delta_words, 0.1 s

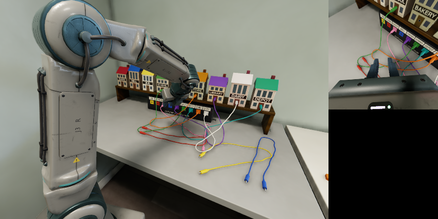R 21 278 649, -28 73 63, 91 0 41, 24. Base. Camera 430, 0 43 90, 100 -1 0

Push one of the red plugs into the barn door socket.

R left 26 down 17 near 14 ccw 9 B500500500
